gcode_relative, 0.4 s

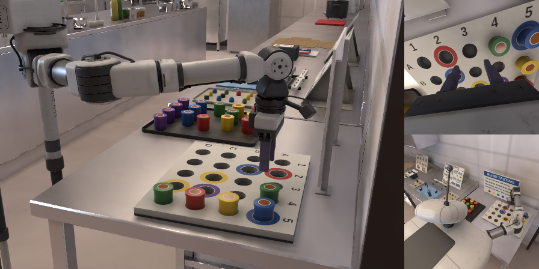R 864 -58 82, 0 0 -100, 0 -100 0, 56. Base. Camera 1018 -999 487, -29 89 -34, 95 32 2

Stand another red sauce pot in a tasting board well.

G91 G1 X-30.4 Y90.7 Z0.4 A0.0 B0.3 C7.6 S55.5
